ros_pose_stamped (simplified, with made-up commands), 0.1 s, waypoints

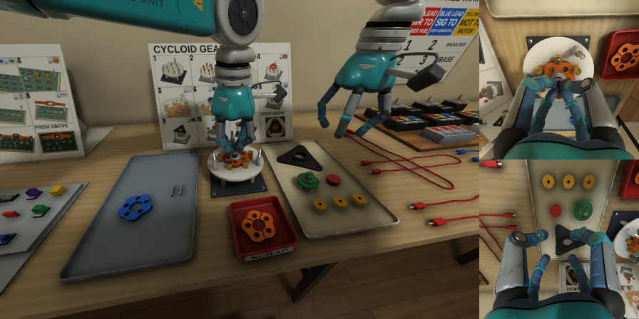R 419 -275 138, 0 0 -100, 71 70 0, 48, tips 0 -31 123, 31 0 123, 0 31 123, -30 0 123. L 455 -55 91, 0 1 -100, -73 -69 0, 11, tips 0 11 121, 14 0 121, 0 -14 122, -13 0 122. Base. Head -10 38. Camera 162 -15 285, 77 -14 -62, -18 -98 0
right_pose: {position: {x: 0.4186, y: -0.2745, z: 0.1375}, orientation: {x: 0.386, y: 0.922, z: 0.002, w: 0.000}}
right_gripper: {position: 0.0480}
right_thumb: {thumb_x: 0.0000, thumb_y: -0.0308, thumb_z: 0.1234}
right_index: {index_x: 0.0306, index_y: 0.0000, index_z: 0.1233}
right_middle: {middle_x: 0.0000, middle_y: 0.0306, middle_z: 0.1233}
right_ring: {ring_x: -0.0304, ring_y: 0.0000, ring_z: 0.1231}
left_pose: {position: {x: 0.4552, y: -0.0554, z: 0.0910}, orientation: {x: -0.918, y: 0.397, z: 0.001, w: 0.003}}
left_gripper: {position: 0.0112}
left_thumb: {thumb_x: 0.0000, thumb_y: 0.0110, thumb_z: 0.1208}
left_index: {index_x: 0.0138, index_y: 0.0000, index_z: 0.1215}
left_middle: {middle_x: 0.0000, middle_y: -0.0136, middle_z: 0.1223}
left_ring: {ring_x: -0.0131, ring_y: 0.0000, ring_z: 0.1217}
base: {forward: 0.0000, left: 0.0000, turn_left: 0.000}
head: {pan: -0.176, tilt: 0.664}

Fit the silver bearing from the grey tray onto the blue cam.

right_pose: {position: {x: 0.4179, y: -0.2742, z: 0.1371}, orientation: {x: 0.386, y: 0.922, z: 0.002, w: 0.000}}
right_index: {index_x: 0.0312, index_y: 0.0000, index_z: 0.1230}
right_middle: {middle_x: 0.0000, middle_y: 0.0312, middle_z: 0.1229}
right_ring: {ring_x: -0.0306, ring_y: 0.0000, ring_z: 0.1228}
left_pose: {position: {x: 0.4560, y: -0.0565, z: 0.0855}, orientation: {x: -0.918, y: 0.397, z: 0.000, w: 0.003}}
left_gripper: {position: 0.0004}
left_thumb: {thumb_x: 0.0000, thumb_y: 0.0052, thumb_z: 0.1176}
left_index: {index_x: 0.0024, index_y: 0.0000, index_z: 0.1152}
left_middle: {middle_x: 0.0000, middle_y: 0.0009, middle_z: 0.1142}
left_ring: {ring_x: -0.0006, ring_y: 0.0000, ring_z: 0.1147}
